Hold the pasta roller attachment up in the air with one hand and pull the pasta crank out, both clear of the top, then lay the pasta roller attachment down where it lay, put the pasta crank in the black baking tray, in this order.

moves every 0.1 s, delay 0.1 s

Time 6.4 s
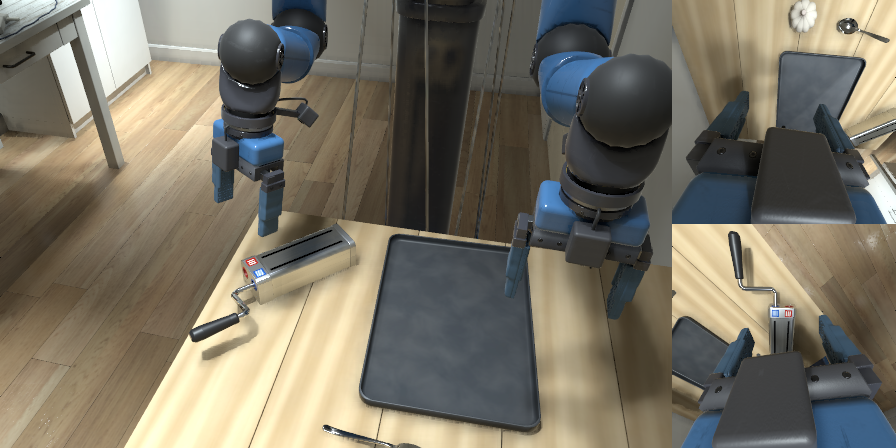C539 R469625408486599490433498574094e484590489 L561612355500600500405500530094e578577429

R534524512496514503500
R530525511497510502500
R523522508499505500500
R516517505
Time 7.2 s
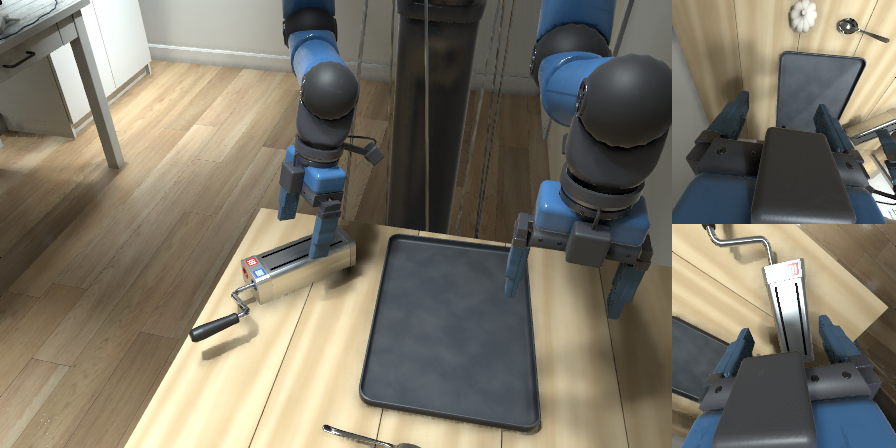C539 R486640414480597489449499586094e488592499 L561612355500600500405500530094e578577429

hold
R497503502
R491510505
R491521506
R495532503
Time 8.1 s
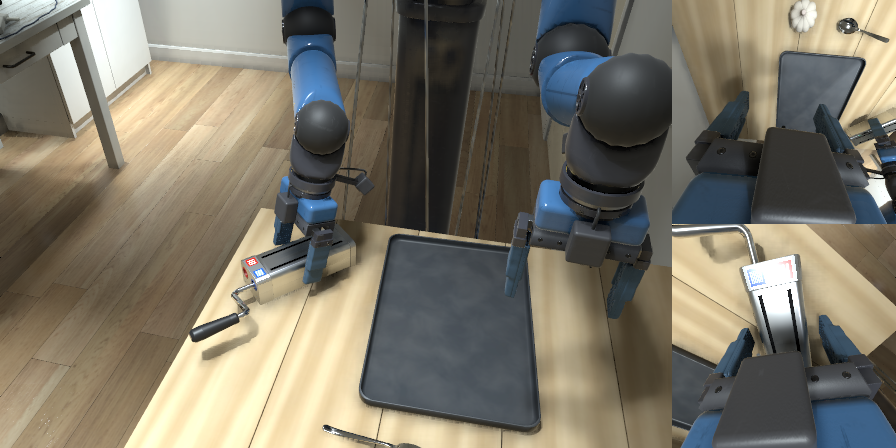C539 R483656416480597489449499586094e487592501 L561612355500600500405500530094e578577429

R500506501
R500502501 L500499501
hold
R501499500500500500460
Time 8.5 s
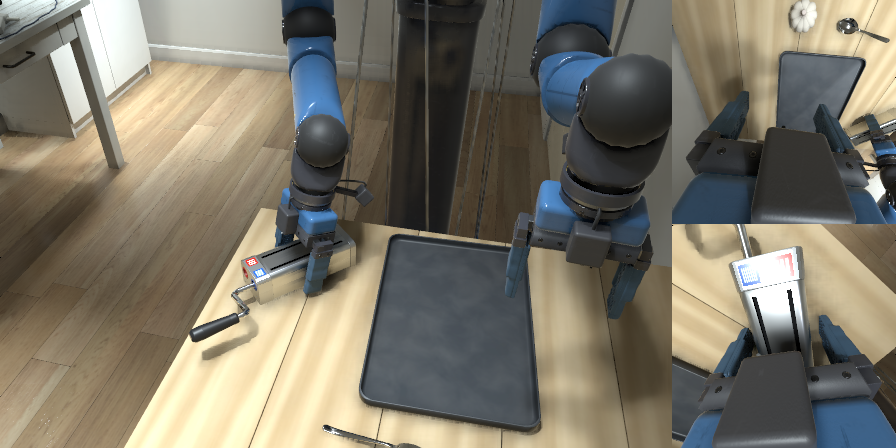C539 R483660416480597489449500586094e487592501 L561612355500600500405500530094e578577429

R501499500500500500460
R500500500500500500460
hold
R500500500500500500460
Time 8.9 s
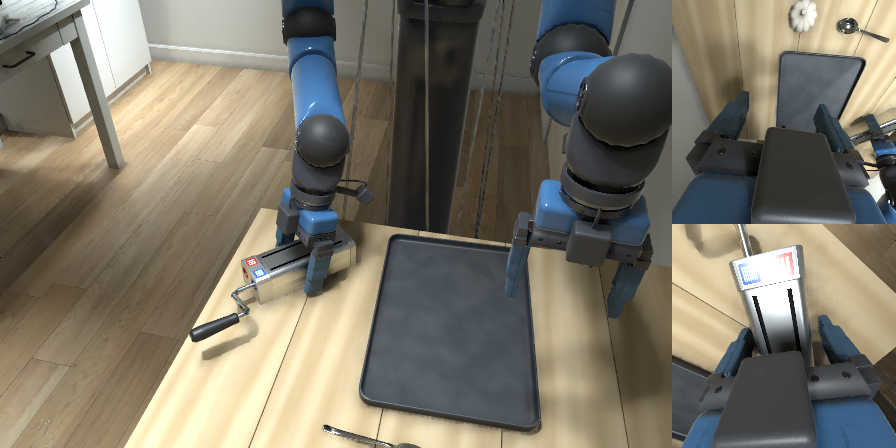C539 R483660416480597489449499586087e487592501 L561612355500600500405500530094e578577430

R500499500499500500460
R500499500500500500490
R500499500500500500490
R500499500499500500490
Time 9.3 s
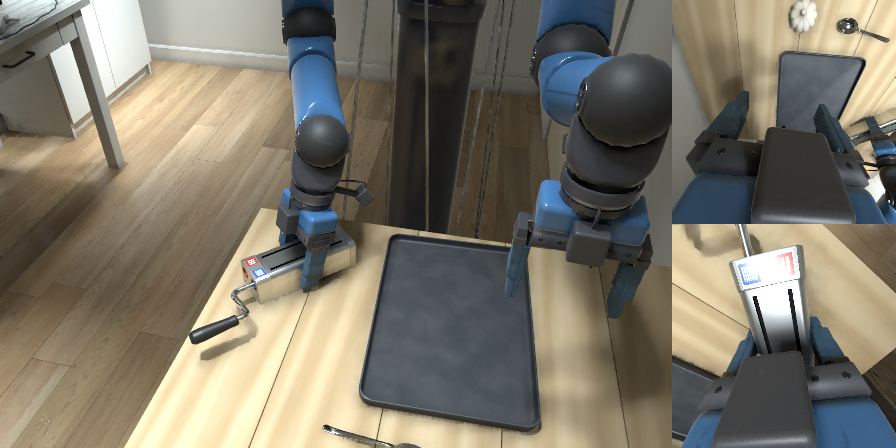C539 R483660416480597489449499586070e487592501 L561612355500600500405500530094e578577429

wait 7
R500498500
hold
hold
R500490500 L491500504500503500500
R499482500500499500500 L481501509500506500500
R499480500500494501500 L472502514500510500500
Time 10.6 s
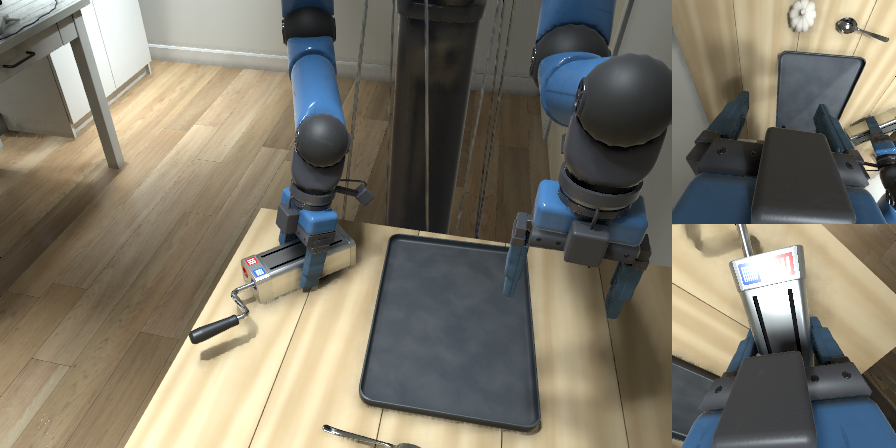C539 R483658416481597489449500586070e487592502 L558613356500600500406500533094e576577430

R499481501500489502500 L467503517500513501500
R499483501501486503500 L465503517501515501500
R499486500501485503500 L466503517501517500500
R499488500501485503500 L468503515501518501500
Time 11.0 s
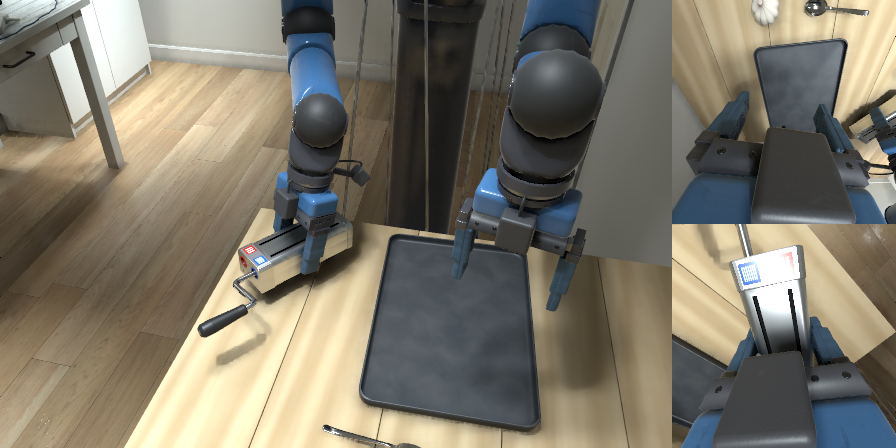C539 R483652416480597487437497577070e487592503 L545614362500600501413499549094e572578433

R499489500501485503500 L470503514501518501500
R499489500501485502500 L471502514500518501500
R498489501501485502500 L471502514500517501460
R497489501501485503500 L472503514501517501460
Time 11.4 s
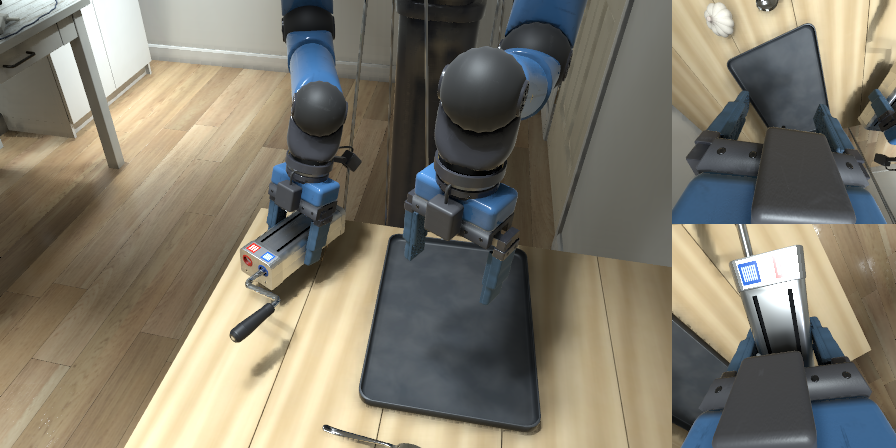C539 R482648416480597484420493560070e487592505 L532615368499600502429498571094e567578436

R497490501501485503500 L472502514501518501460
R498490501501485503500 L471502514500518501500
R498490501501485503500 L471503514500518500460
R497490501500485502500 L471503515501517500462
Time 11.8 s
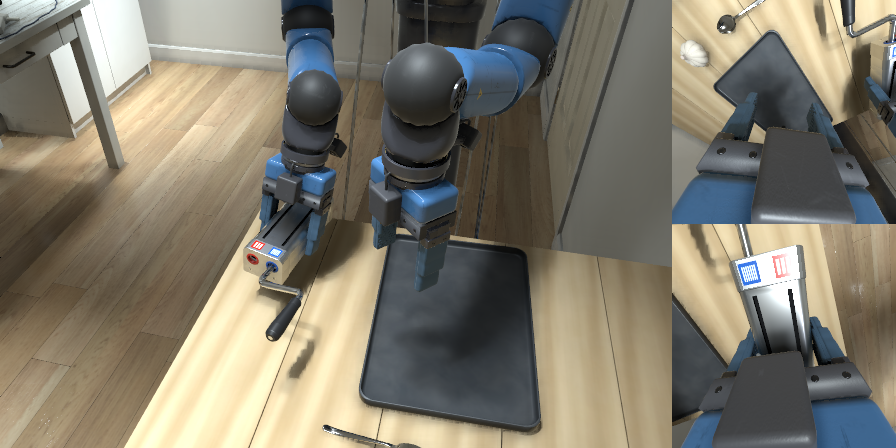C539 R481644416480596482408488536070e487592507 L517617375499600503454497589058e560577438

R496490502501485502500 L469503515501517501500
R495490503501485503500 L466503516501518501500
R494491502501486503500 L465504517501517501500
R494491502500487502500 L465504517500515501500
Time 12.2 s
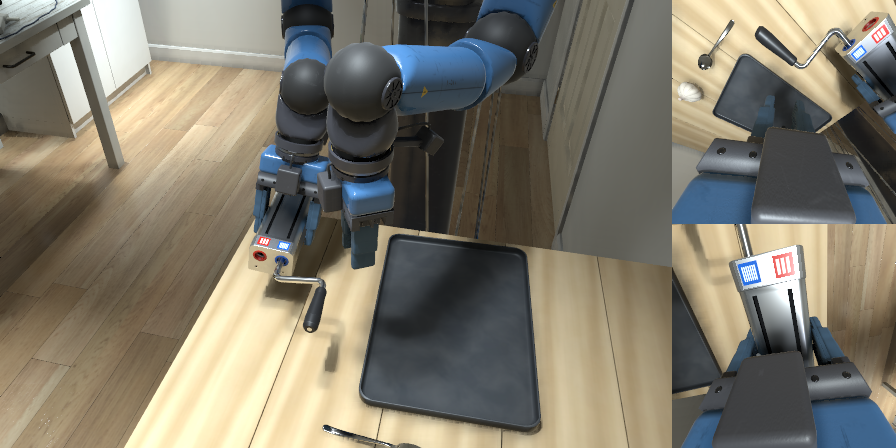C539 R479641417482596479402485516070e486592509 L505618381500600505476495597028e555575438

R494492503500488502500 L467503516500512501500
R494493503500491502500 L474502513500508501500
R495494502500495501500 L482501509
R498496501500498500500 L491501505
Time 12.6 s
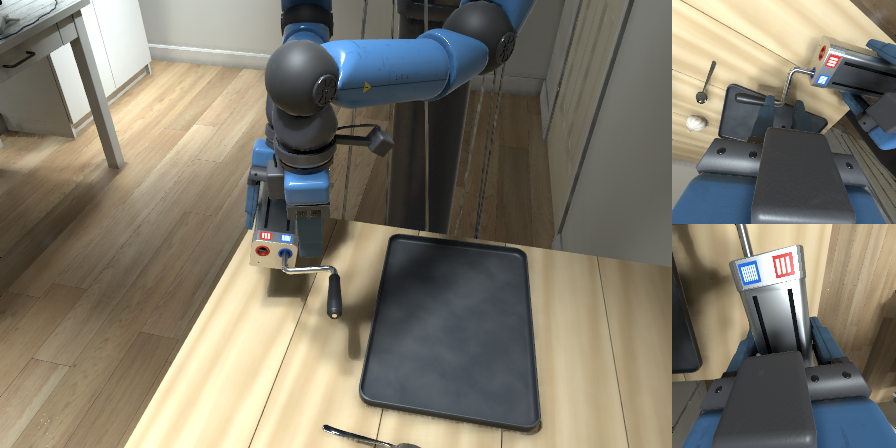C539 R476639418483596477402482498070e486592511 L491620387500600505495495600028e548572439

R500497501
hold
hold
hold
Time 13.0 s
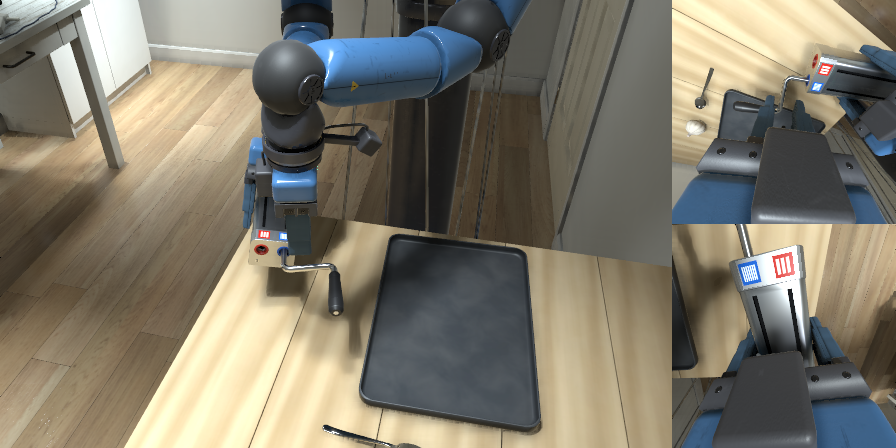C539 R475638418483596477402482496070e486593511 L488620388500600505495495600028e547572440

hold
R501498501 L501498501
hold
R501497501
hold
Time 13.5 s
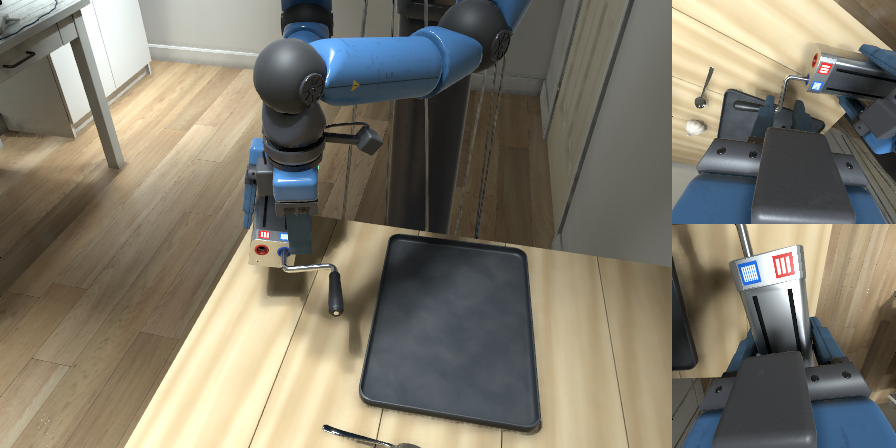C539 R475639418483596477402482496070e486593511 L488620388500600505495495600028e547572440

hold
L500511501501501500500
L500522501
L500526502501501500500
L500525502
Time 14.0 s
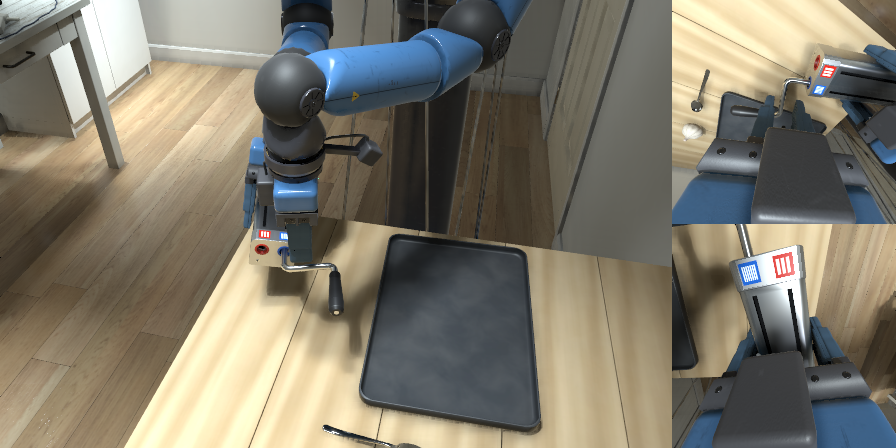C539 R475638418483596477402482496070e486593511 L488625389500600506496494600028e547572439

L500519502
L501511501
L501505501
hold
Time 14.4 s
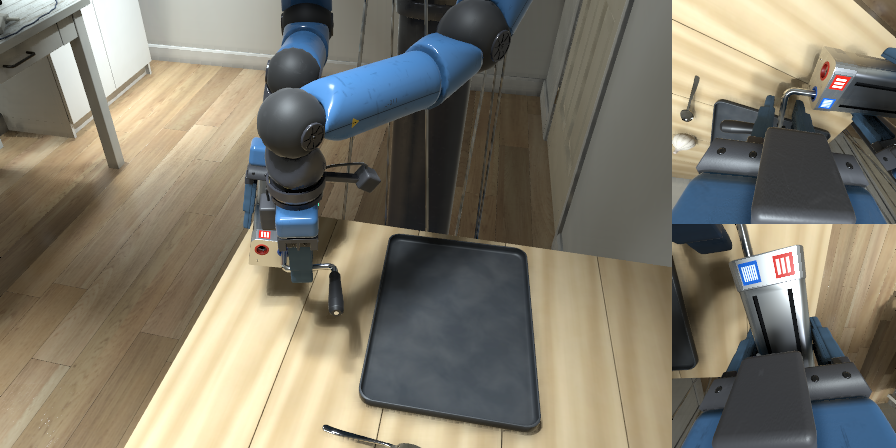C539 R475638418483596477402482496070e486593511 L488634389500600507497493600028e547572440

hold
L500499501500500500472
hold
hold
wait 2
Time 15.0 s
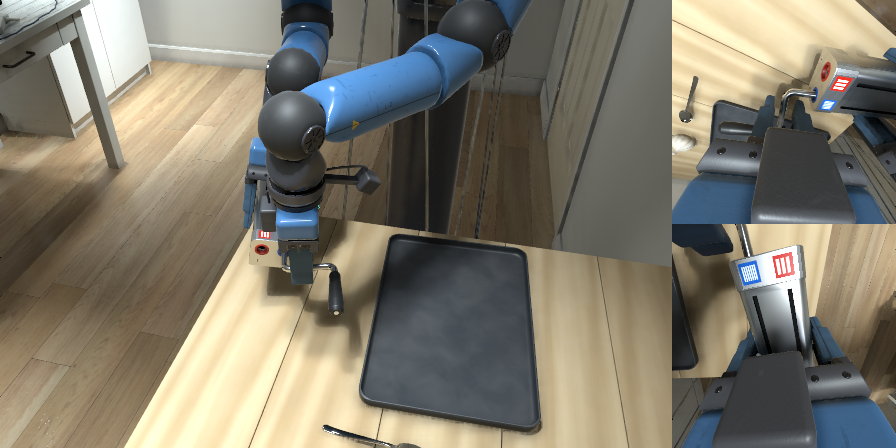C539 R475638418483596477402482496070e486593511 L488634389500600507497493600022e547572440

hold
hold
hold
L501499498
L501499494
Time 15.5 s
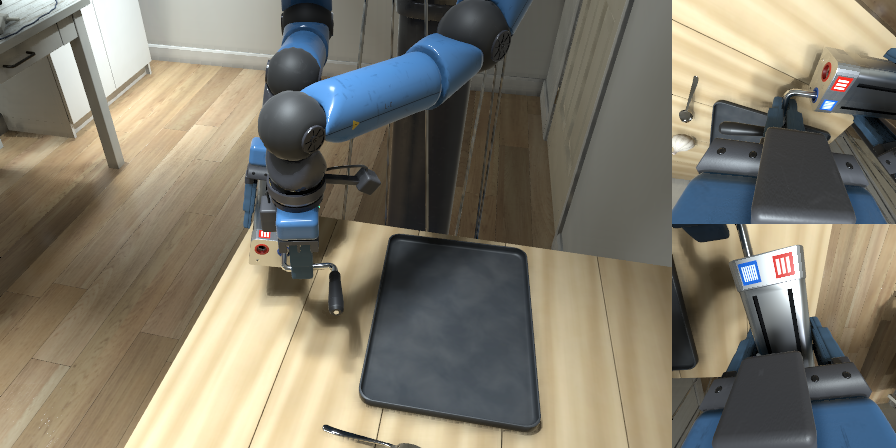C539 R475638418483596477402482496070e486593511 L488634389500600507496493600008e547572440

L501499491
L501499488
L502499486
L502499485
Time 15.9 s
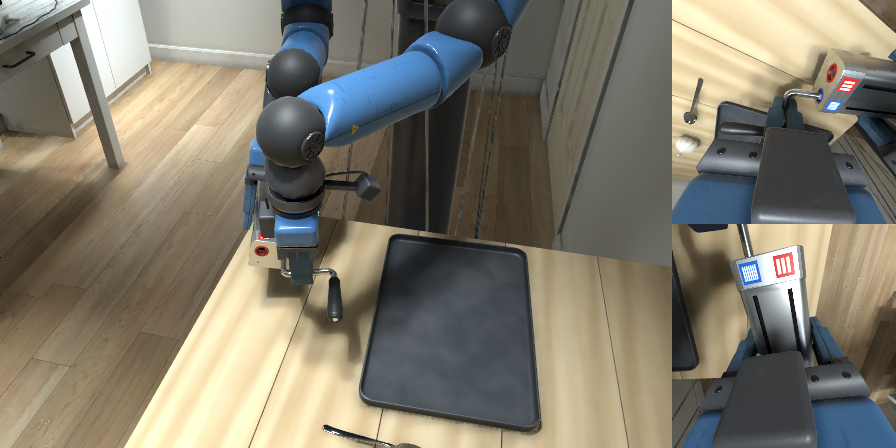C539 R475638417483596476402482496070e486593510 L488634385500600507497493600008e546570437

L501499487
L501499487
L501499487
L501499490
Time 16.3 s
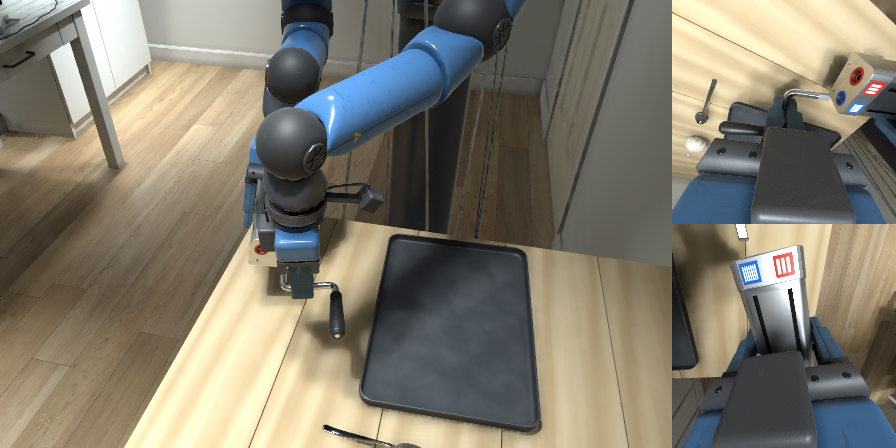C539 R475638418483596477402482496070e486592511 L489635379500600507497493600008e544566433

L500499495
hold
hold
L501499501
